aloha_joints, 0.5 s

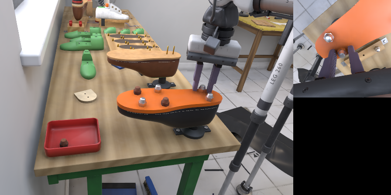R joints -46 109 78 128 68 88 -131, 574 -134 129, 0 0 -100, 74 -67 0, 25. Torso joints 590. Camera 998 189 395, -52 -67 -53, -82 56 10
[-0.808, 1.896, 1.358, 2.233, 1.185, 1.529, -2.288, 0.23, 0.590]

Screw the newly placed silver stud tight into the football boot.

[-0.809, 1.905, 1.363, 2.233, 1.181, 1.522, -2.330, 0.07, 0.590]
